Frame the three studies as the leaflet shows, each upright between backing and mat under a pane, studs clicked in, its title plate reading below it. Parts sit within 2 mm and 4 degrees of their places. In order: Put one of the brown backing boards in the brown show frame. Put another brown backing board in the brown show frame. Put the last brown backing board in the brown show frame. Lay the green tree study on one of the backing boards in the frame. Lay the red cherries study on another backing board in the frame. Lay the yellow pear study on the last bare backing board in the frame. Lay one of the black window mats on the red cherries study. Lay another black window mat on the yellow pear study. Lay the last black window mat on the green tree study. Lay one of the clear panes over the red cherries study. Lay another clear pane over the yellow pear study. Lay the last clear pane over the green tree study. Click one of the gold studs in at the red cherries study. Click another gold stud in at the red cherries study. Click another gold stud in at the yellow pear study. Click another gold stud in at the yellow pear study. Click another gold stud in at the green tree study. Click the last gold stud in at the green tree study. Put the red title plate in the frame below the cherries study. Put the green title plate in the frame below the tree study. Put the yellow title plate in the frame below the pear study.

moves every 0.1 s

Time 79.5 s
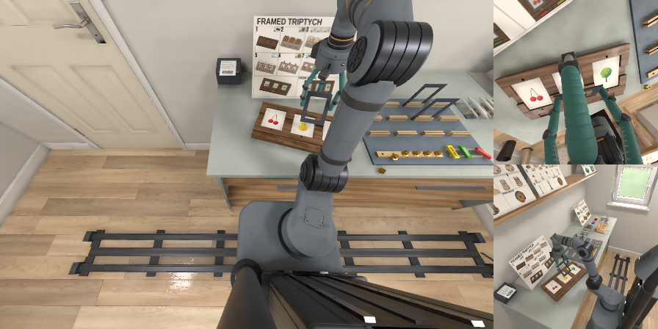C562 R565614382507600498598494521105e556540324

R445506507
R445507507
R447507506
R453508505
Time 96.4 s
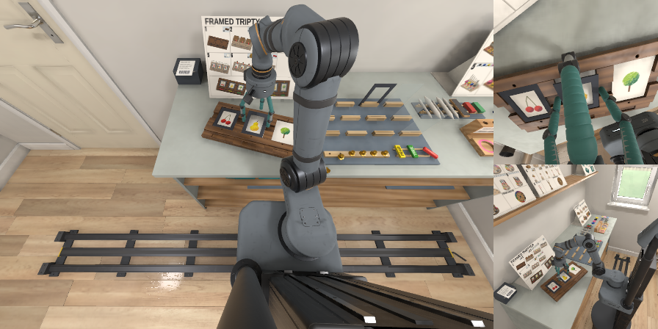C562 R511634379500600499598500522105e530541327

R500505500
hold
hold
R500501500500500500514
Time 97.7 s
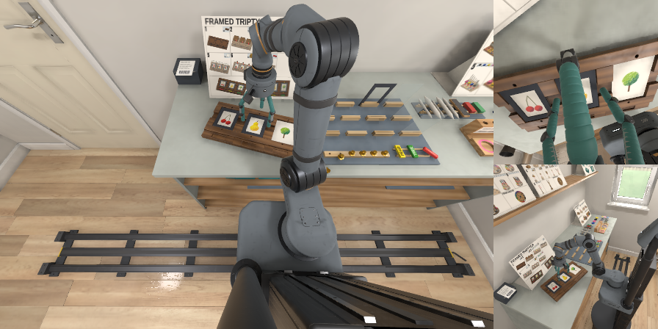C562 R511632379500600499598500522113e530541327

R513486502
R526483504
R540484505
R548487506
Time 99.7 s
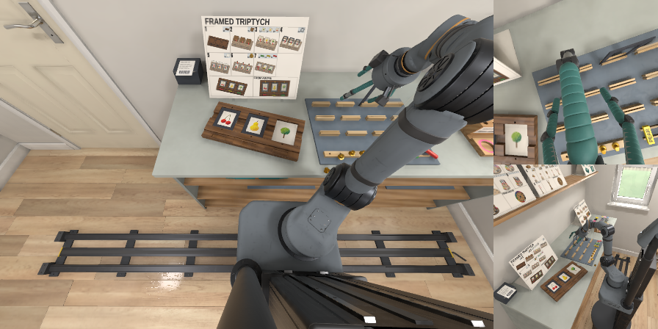C562 R612611392501583556591477534113e579538303

R552495508516496497500
R551497509515497497500
R544499510512498497500
R536500510510498498500
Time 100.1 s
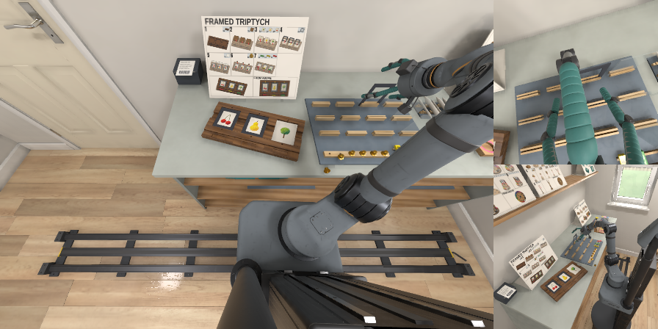C562 R634610395501570571588466533113e593541302

R524502510508498499500
R516503509505499499500
R507502507503500499500
R501502504
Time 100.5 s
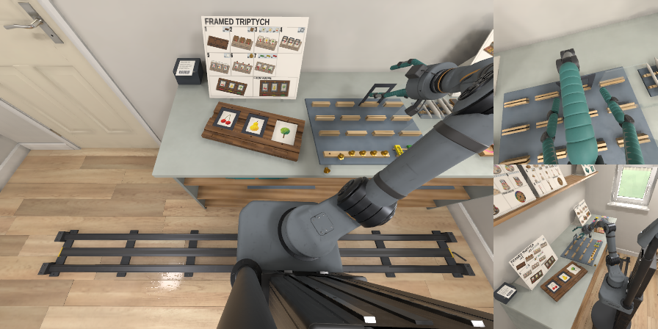C562 R642611399501565576587462532113e600544304

hold
R499500501
hold
hold
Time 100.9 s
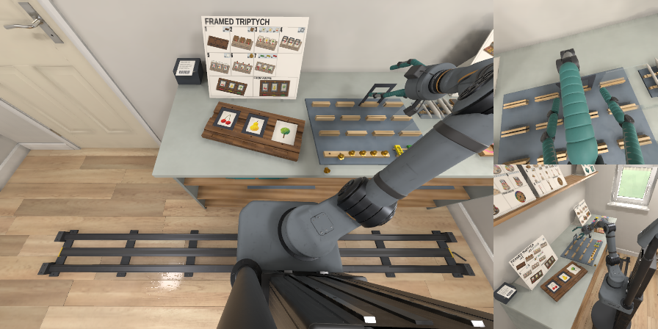C562 R642611399501564576587462531113e600544304

R500500500
hold
R500503504
R500509512499500500500
R500513516
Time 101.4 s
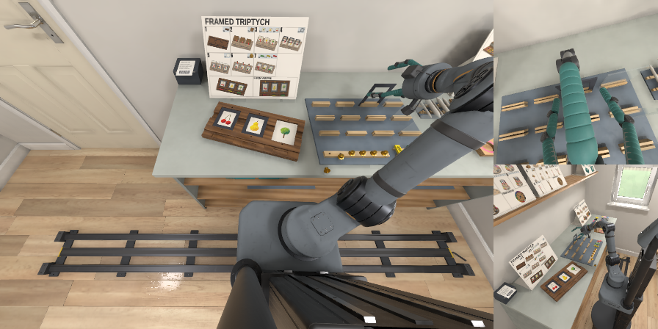C562 R641613402501565576587462532113e601545306

R500512515
R500509510
R500506507
R500504505
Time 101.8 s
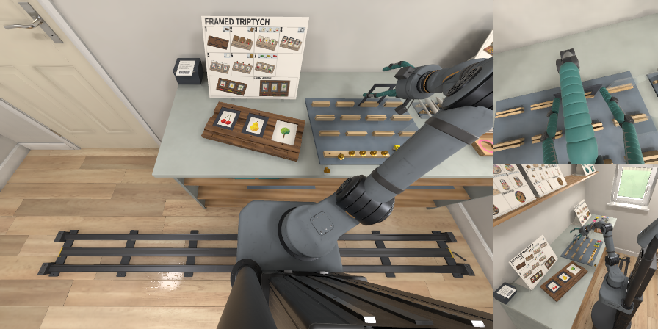C562 R642617406501565576587462532113e603547310

R500502503
hold
hold
hold
R500500500500500500489
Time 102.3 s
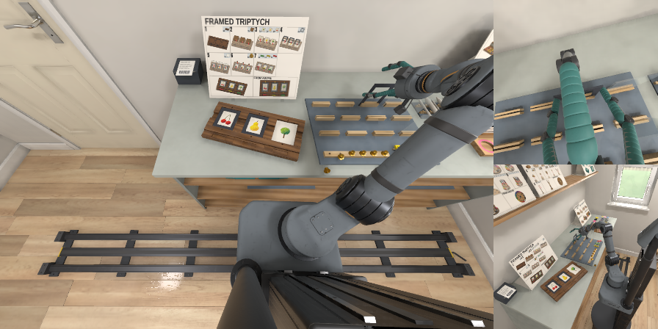C562 R641618407501565576587462532113e603547311

hold
hold
hold
hold
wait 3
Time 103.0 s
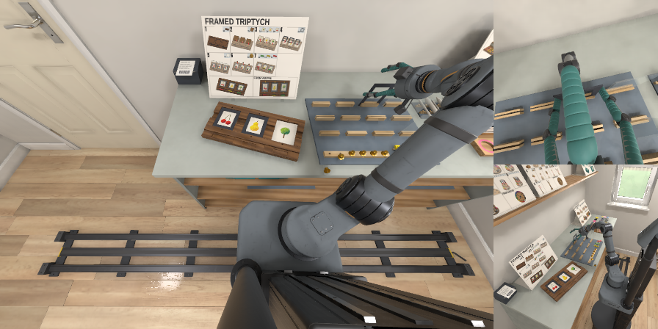C562 R641618407501565576587462532105e603548311

R500495500
R501489500
R500483500
R498480499499500501500
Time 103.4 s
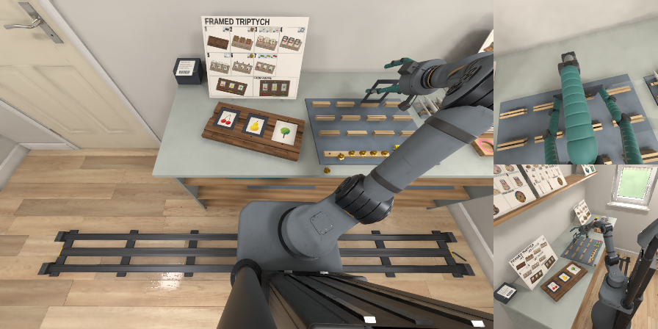C562 R642612407501565576587462532105e602547310

R488481496497501501500
R476484492495502501500
R463490486492502501500
R454495482490502501500
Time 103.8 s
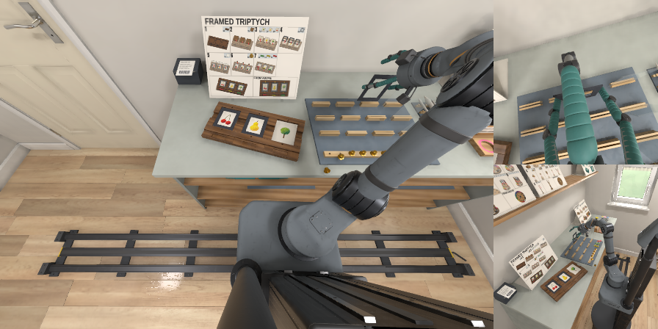C562 R630606403502571570588466532105e593542307

R451499481488503502500
R448501481486503502500
R449503481485504502500
R449504480485504502500
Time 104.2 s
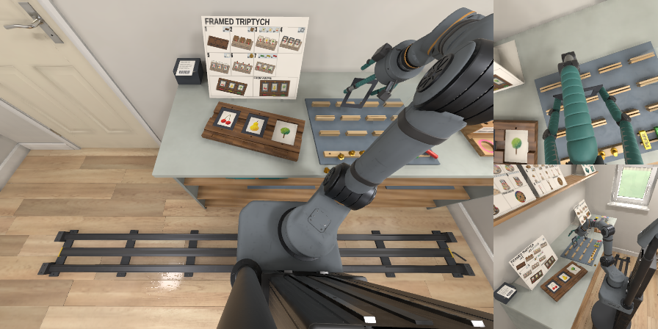C562 R608606395504583556591474532105e576538303

R449505480485504502500
R449506480485505502500
R450507480484505502500
R449508480484505501500
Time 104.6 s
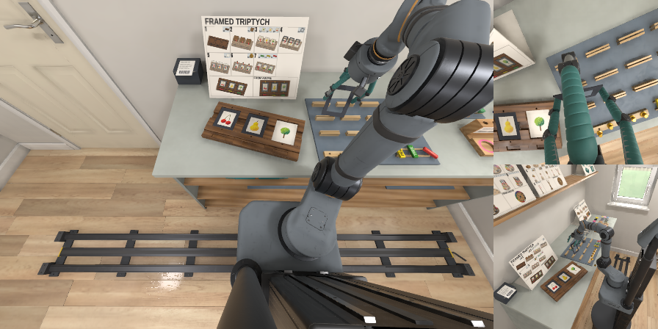C562 R587608386505593537594483530105e564537303

R449509480485505501500
R449509479485505501500
R449510479485504501500
R449511479486504501500
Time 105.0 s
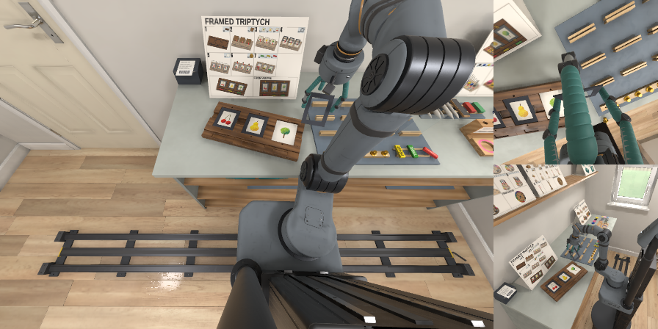C562 R565612378506598518596489526105e554536305

R450512479487504501500
R453512480488504500500
R459513483490503500500
R467513487493502501500
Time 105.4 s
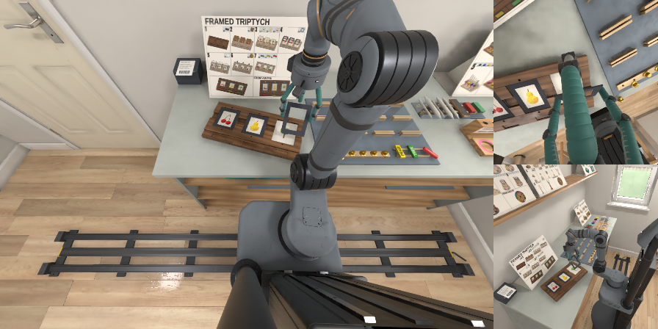C562 R547617370507600502597492522105e546537309

R477512490495501501500
R485510493497501501500
R492508497
R498504499
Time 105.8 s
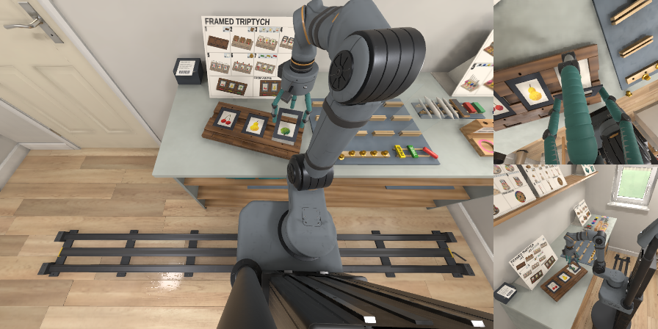C562 R541621367507600498598494521105e544537311

R500501500
hold
hold
R500504500499500500500
R500507500
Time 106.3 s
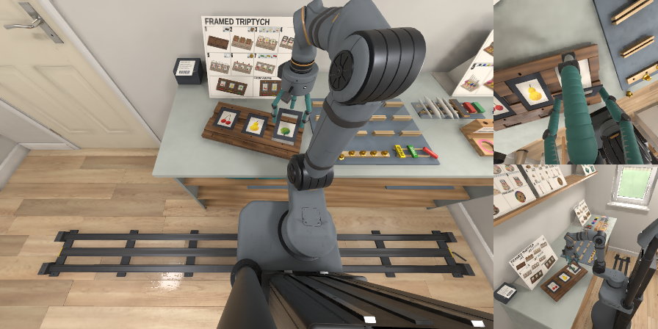C562 R541622367506600498598494521105e543537311

R500507500499500499500
R499505499
R498503500500499500500
R497502501501500502500
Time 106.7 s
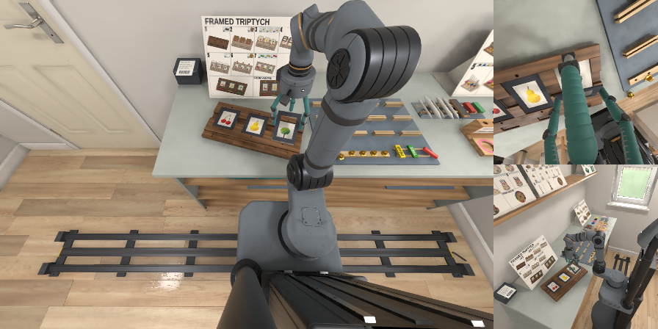C562 R540624367507600497597494522105e543537312

R500504501501500505500
R501507500502500506500
R502510502502501505500
R501512504
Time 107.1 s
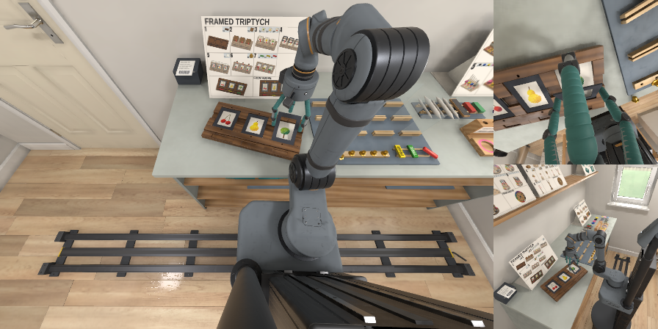C562 R541627368500600499598500522105e545537312

R501514505
R500514504
R500512502
R500510501
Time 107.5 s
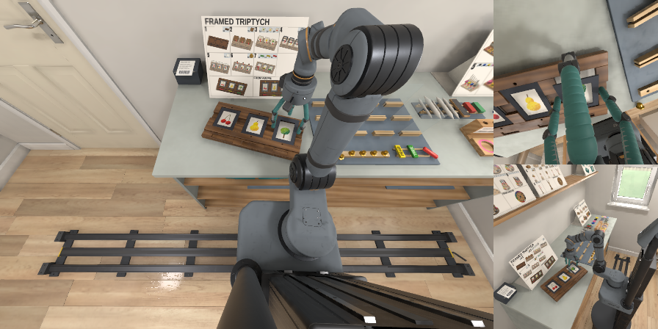C562 R541633369500600499598500522105e545537315

R500508501
R500506501
hold
hold
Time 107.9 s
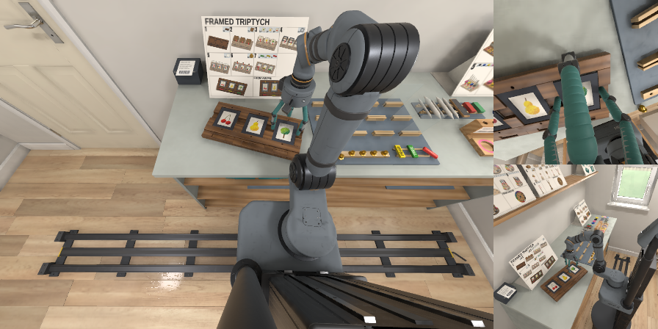C562 R542635370500600499598500522105e545538316

R500501500500500500514
R500501500500500500508
hold
hold
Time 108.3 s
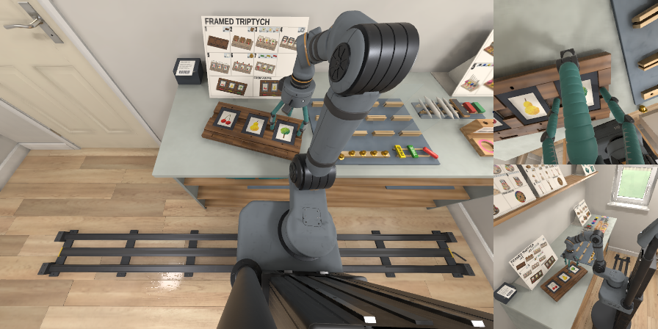C562 R541635370500600499598500522113e545538316

hold
hold
R500496500
R500492500
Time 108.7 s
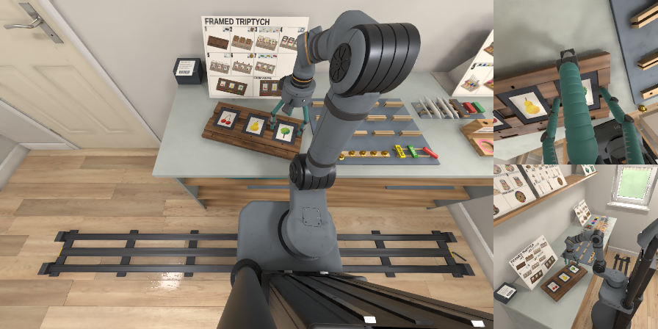C562 R541634370500600499598500521113e545537316

R500490500
R502488500
R512485498
R525483497
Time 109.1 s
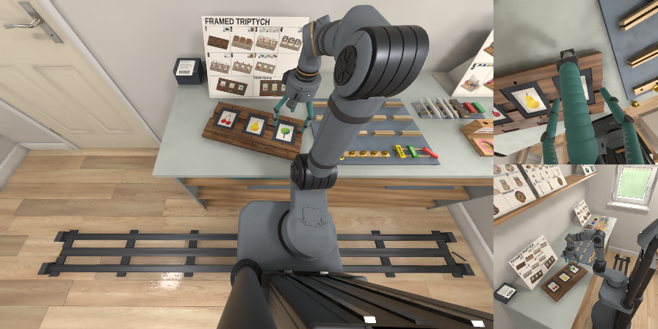C562 R545628369500600499598500522113e547537314

R538485495
R547487494
R551489494
R551491494
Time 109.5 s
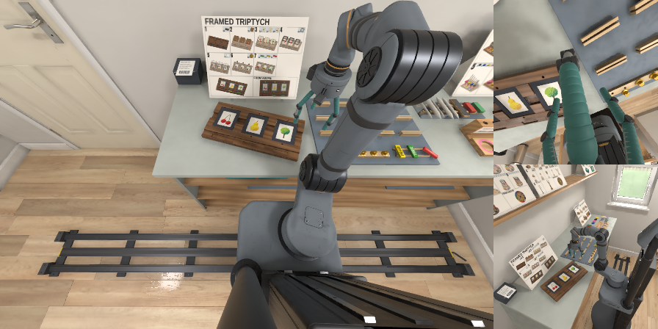C562 R565622367499600499598501522113e554537310

R551492494501500499500
R552492494502500499500
R551491494506499499500
R552491494509497499500
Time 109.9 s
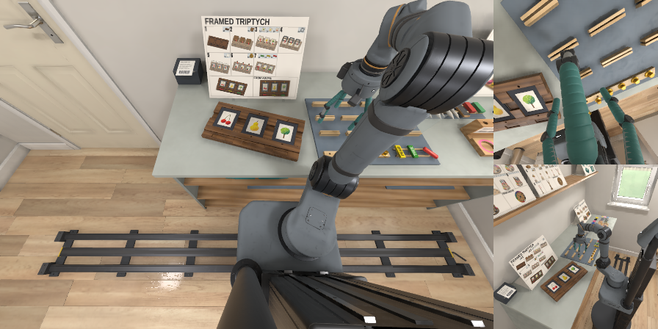C562 R587619364500600505597499523113e563537307

R551491493512496499500
R551491493514495499500
R551491493515495498500
R551491494516495498500
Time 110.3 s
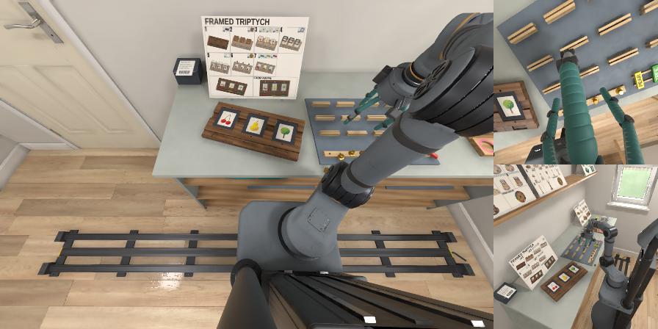C562 R609615361500597526595492530113e571537297

R552491493517495498500
R552492493517495497500
R551492493517496497500
R551493494517496497500
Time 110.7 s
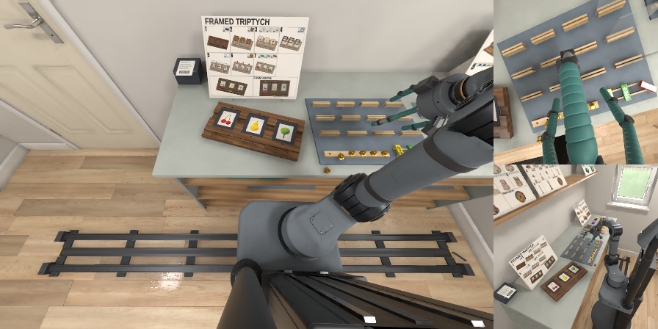C562 R632612358500587548592481533113e582537289

R552494494517496497500
R552494494517496496500
R551495495516496496500
R548497497514497496500
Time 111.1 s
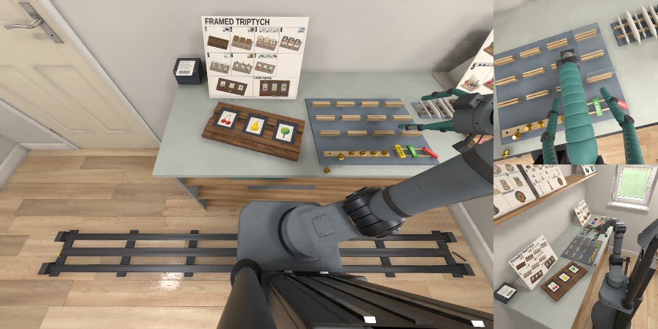C562 R651610355501576565589470533113e598539283

R542499499512498497500
R535501501509498498500
R526502503507499498500
R517504505505500499500
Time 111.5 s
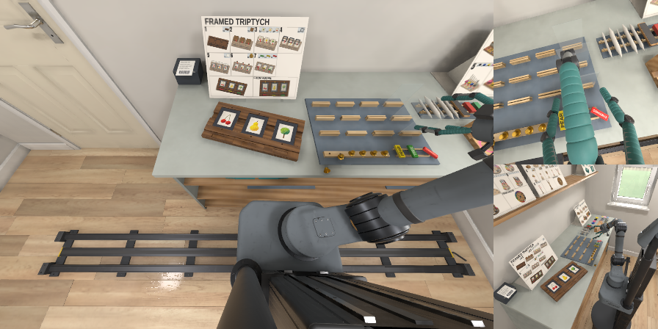C562 R667610355501566575587463532113e612545282

R508503505
hold
R500501502
hold
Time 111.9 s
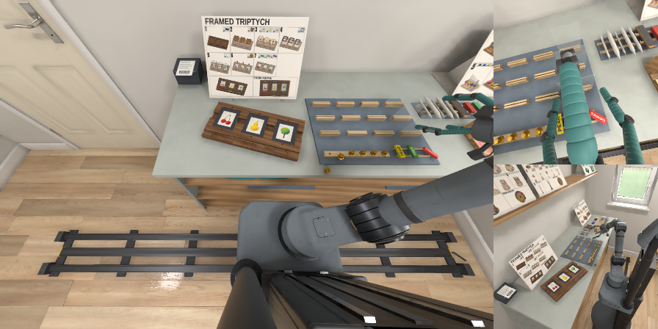C562 R669611356501565576587462531113e614546282

hold
hold
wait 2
R499500500
hold
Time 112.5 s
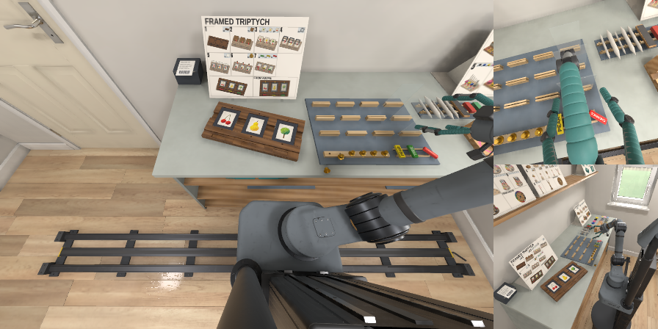C562 R669611356501565576587462531113e614546282

hold
hold
R501506508
R501511515499500500500
R501512517
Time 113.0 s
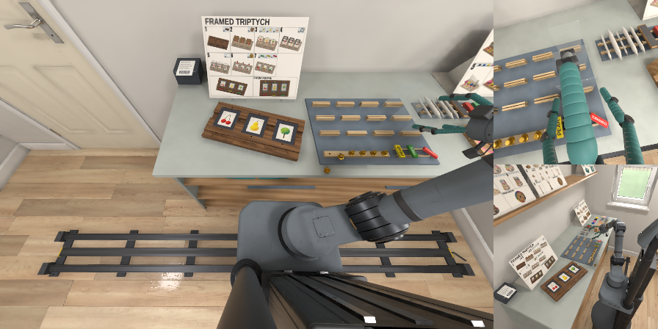C562 R669613359501565576587462531113e615547285

R501510513
R500508508
R500506506
R500503504
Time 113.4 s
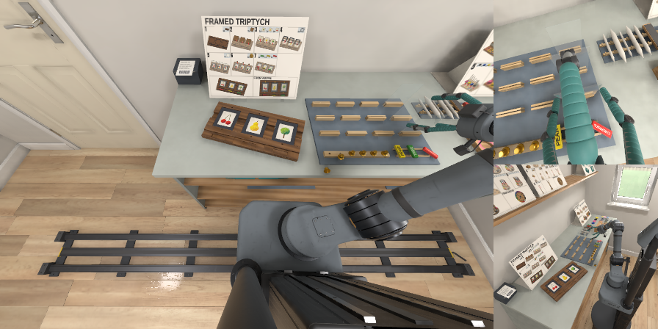C562 R669617364501565576587462531113e617548288

R500501502
hold
hold
R500501500500500500489
hold
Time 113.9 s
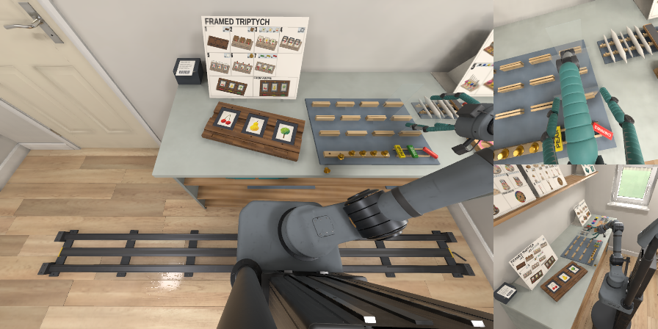C562 R669617364501565576587462531113e617548288

R500500500
hold
hold
hold
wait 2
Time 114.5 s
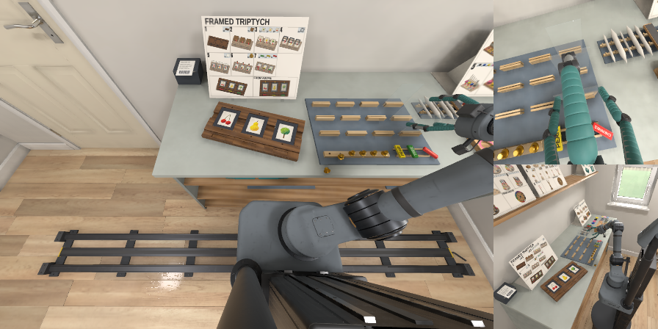C562 R669617364501565576587462531105e617548288

R500495500
R500489500
R499483500
R497480500
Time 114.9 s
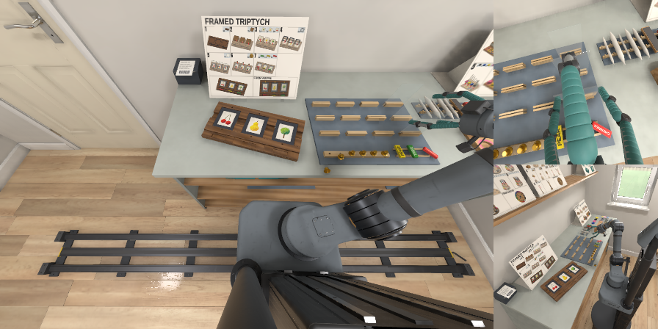C562 R669613364501565576587462531105e615547288

R487482502498500501500
R474486504496500501500
R460491506494501501500
R451494506492502501500
